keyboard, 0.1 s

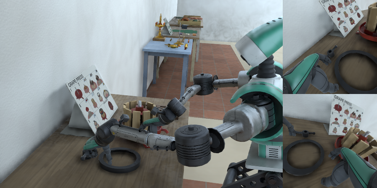R 44 630 1215, -20 96 -18, -65 1 76, 72, tips 15 3 125, 23 90 125, 7 90 125, -10 40 66, -21 39 60. L -132 640 1094, 17 96 21, 78 0 -63, 72, tips 15 -3 124, 24 -90 126, 7 -90 126, -10 -40 67, -22 -39 60. Base. Camera 697, 1 32 95, 100 -4 0

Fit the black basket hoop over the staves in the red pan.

R> a9 f5 w3 x1 L> x1
